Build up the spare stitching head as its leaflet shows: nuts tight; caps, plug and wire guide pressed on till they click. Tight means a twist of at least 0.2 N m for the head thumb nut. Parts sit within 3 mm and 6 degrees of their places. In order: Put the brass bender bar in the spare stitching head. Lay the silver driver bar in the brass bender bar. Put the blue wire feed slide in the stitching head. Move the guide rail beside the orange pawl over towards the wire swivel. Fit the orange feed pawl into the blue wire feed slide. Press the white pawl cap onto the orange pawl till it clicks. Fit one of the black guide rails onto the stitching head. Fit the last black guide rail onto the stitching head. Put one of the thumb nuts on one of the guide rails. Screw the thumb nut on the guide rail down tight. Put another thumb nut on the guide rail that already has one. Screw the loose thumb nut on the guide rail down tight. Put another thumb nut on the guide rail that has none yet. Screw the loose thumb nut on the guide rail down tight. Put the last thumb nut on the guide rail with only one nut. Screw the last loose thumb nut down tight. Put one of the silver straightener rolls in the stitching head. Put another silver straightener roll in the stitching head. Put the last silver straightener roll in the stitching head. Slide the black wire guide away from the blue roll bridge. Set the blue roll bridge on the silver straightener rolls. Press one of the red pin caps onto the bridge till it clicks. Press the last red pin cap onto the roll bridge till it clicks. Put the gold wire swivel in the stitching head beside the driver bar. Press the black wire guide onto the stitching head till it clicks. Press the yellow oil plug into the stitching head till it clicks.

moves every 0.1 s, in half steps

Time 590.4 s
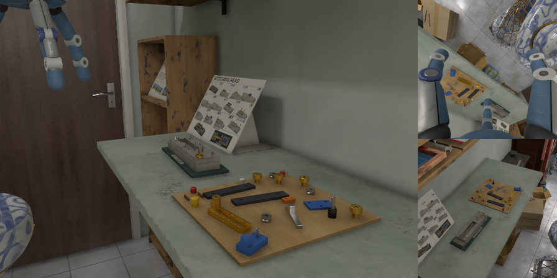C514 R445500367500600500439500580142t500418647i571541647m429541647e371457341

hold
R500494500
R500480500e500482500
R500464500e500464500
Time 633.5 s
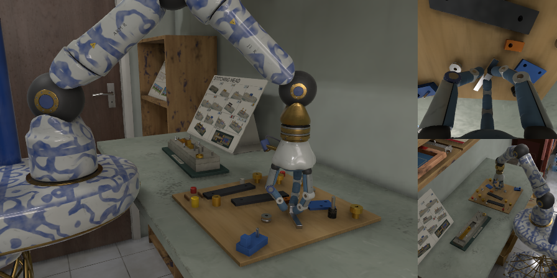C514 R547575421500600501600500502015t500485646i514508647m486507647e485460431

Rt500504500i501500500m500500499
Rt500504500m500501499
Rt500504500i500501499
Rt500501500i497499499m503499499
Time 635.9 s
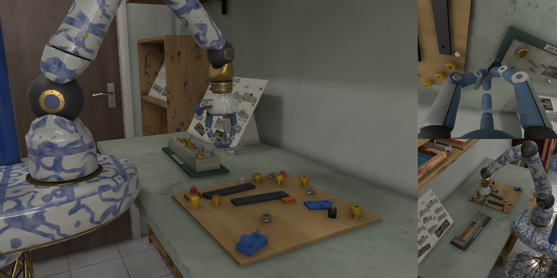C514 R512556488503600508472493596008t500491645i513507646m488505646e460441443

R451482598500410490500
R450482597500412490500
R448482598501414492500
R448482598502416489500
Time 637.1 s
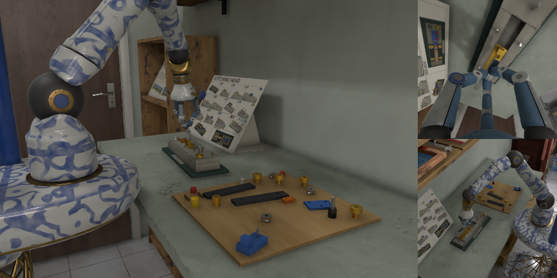C514 R482555545506599515406510468008t500491645i513507646m488506646e464451465

R496540508502484496500i486495493
R499526498
R500514497502498499500
R502506499
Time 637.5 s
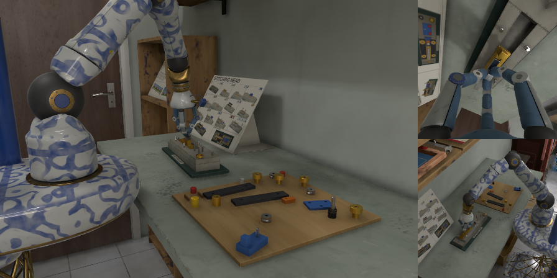C514 R482560545506598516408512464008t500491645i513507646m488506646e466454467

hold
hold
hold
R497504500500500503500
R496510501499500506500
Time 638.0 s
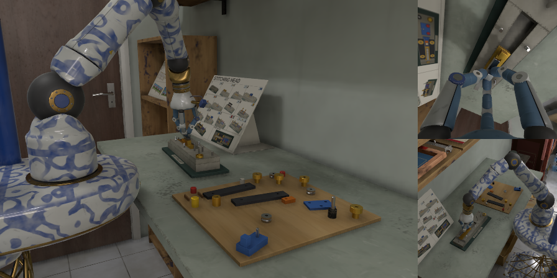C514 R482561545505599516407511464008t500491645i513507646m488506646e466454467

R496512501499500508500
R496512501499498508500
R497510500
R499508498
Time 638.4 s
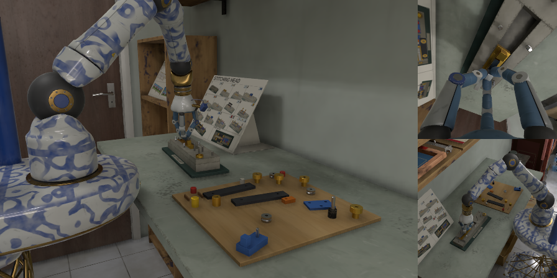C514 R481564546501599515407507463008t500491645i513507646m488506646e469457468

R499504498
R498502497
R496502498
hold
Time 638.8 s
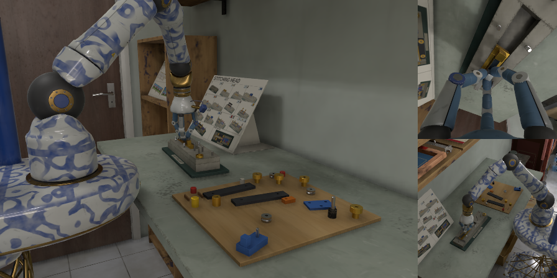C514 R480564545501599515407507463008t500491645i513507646m488506646e469457468

R500502497500500503500t499504498
R504504495498500507500i485496493
R506504495496500508500
R506504498496498508500
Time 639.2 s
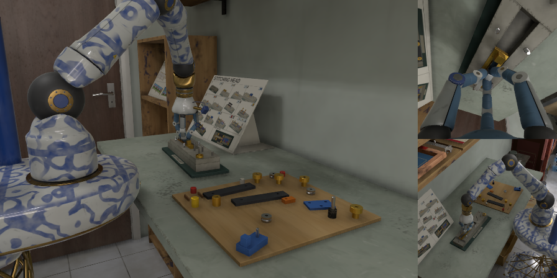C514 R481565545497599514407502463008t500491645i513507646m488506646e471458468

R504504502492498509500
R504506502486500508500
R502506506481500504500
R500506507481500501500t499504498m514497493
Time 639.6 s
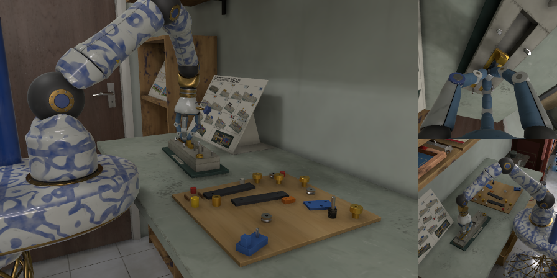C514 R481567545492600502408493462008t500491645i513507646m488506646e473464472

Rt499504498
R501500502496500498500t499504498
R502498499t499504498
R500500500500500500500t499504498
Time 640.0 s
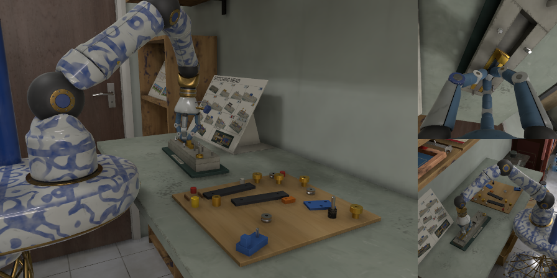C514 R481567545492600499408493462008t500491645i513507646m488506646e473465475

Rt500503498i489497495m511497495
Rt500501500i496499499m504499499
Rt500499500i501500500m499500500
Rt500499500i501501500m499501500
Rt500498500i501501500m499501500
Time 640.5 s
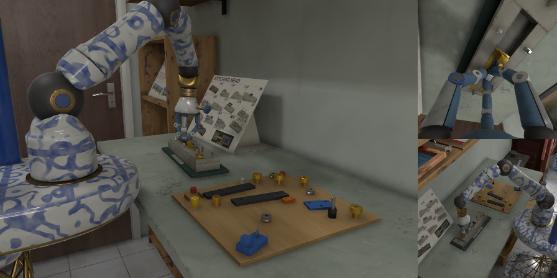C514 R481567546492600499408492462012t500490645i515508646m486507647e473466475

Rt500497500i502501500m498501500
Rt500493500i504503499m496503499
Rt500493501i504503500m496503500
Rt500494501i502502500m498502500
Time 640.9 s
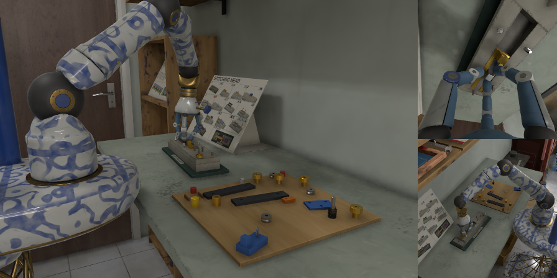C514 R481567546492600499408492462021t500484646i518511646m483509646e473466475

Rt500495501i500500501
Rt500495501
Ri499499500
Rt500496501
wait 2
R500480500
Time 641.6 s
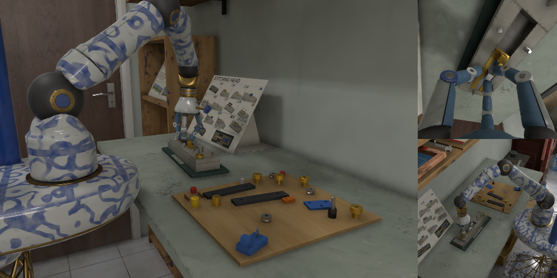C514 R481567545492600499408493462024t500480646i517510647m483510646e473465475

R502458493498506501500t500495501i502501500m498501500
R507442470497526500500t500498500
R513440441497544500500t500501500
R517458413496558498500t500502500m499501500
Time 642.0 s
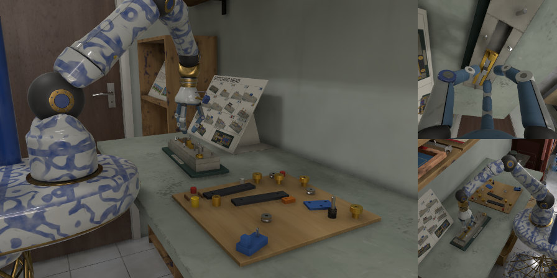C514 R483556539492600500403493479028t500476647i519511647m481510646e470457468

R521484397494566499500
R524500391494572499500
R524506388494578499500
R523508386494584499500
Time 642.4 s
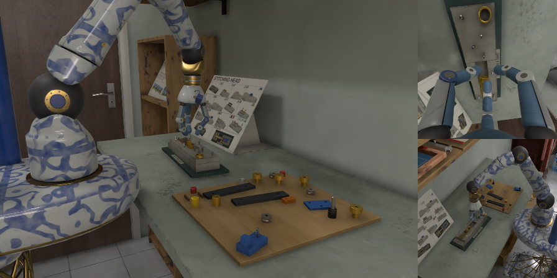C514 R488555517494600500405494531028t500478647i519511647m481511646e463446455

R522508389493586500500
R522508389493588500500
R524506391494592499500
R522506392493594498500
